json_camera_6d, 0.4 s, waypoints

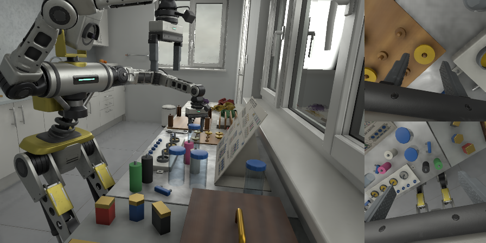R -47 -161 731, -3 97 24, -49 20 -85, 110. L 73 46 1312, -3 97 23, -94 5 -35, 55. Base. Camera 420, 3 -97 -24
{"right": {"position": [-0.047, -0.161, 0.731], "rotation": [0.874, 0.143, -0.465, -0.485, 0.196, -0.852], "gripper": 0.110}, "left": {"position": [0.073, 0.046, 1.312], "rotation": [0.353, 0.227, -0.908, -0.935, 0.052, -0.350], "gripper": 0.055}, "base": [0.000, 0.000, 0.000]}

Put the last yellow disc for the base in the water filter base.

{"right": {"position": [-0.048, -0.161, 0.731], "rotation": [0.874, 0.143, -0.465, -0.485, 0.196, -0.852], "gripper": 0.110}, "left": {"position": [0.072, 0.081, 1.322], "rotation": [0.361, 0.236, -0.902, -0.932, 0.056, -0.358], "gripper": 0.055}, "base": [0.000, 0.000, 0.000]}
